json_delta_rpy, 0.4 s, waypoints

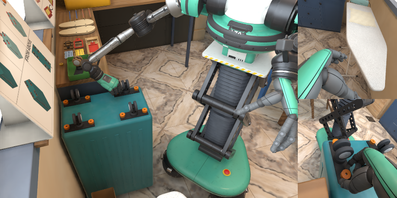R 287 -502 732, -24 -7 -97, -26 97 0, 14, tips 15 26 125, 16 68 126, 6 43 73, -10 40 64, -21 39 58. L 484 211 1109, 59 -40 -70, -36 -91 21, 96, tips 15 12 123, 21 -106 124, 4 -106 125, -13 -107 122, -28 -104 102. Base. Camera 944 232 1568, -58 -45 -68, -60 80 -2

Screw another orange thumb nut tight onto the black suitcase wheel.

{"right": {"position": {"x": 0.0, "y": -0.1, "z": 0.0}, "rotation": {"roll": -0.3, "pitch": 0.5, "yaw": 1.9}, "grip": 0.00, "thumb": {"thumb_x": -0.2, "thumb_y": 4.5, "thumb_z": 0.1}, "index": {"index_x": -0.7, "index_y": -2.7, "index_z": 0.0}, "middle": {"middle_x": 0.0, "middle_y": 0.6, "middle_z": 1.9}, "ring": {"ring_x": -0.1, "ring_y": -0.2, "ring_z": 1.9}, "little": {"little_x": 0.6, "little_y": -0.3, "little_z": 1.7}}, "left": {"position": {"x": -0.7, "y": 0.0, "z": 0.3}}, "base": {"forward": 0.1, "left": -0.1, "turn_left": 0.0}}
